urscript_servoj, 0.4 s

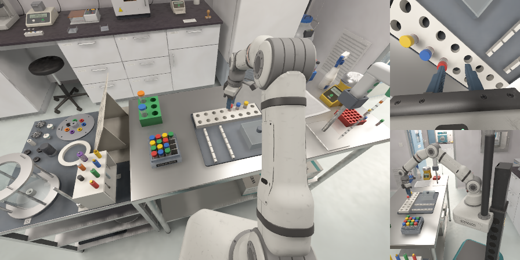R joints -13 45 80 0 55 -59, 675 142 97, -1 0 -100, -95 31 0, 37. Torso joints 554. Base. Head 13 51. Camera -2 167 700, 61 14 -78, 23 -97 0
servoj([-0.2271, 0.7795, 1.4026, 0.0008, 0.9649, -1.0251])
rq_move(169)
set_torso([0.554])
set_base([0.000, 0.000, 0.0000])
set_head([0.2270, 0.8900])

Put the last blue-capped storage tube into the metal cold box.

servoj([-0.1471, 0.8671, 1.2357, -0.0028, 1.0405, -1.1018])
